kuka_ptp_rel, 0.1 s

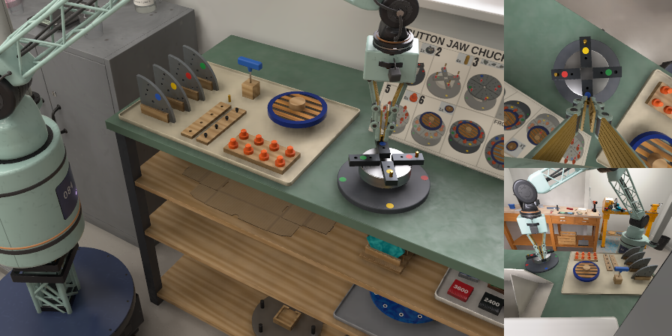R joints 0 50 67 0 63 -82, 995 -5 113, 0 0 -100, -99 14 0, 6. Torso joints 57. Base. Camera 778 -1314 1025, -7 78 -62, 100 6 -4

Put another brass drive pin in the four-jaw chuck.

GRIP(20.3)
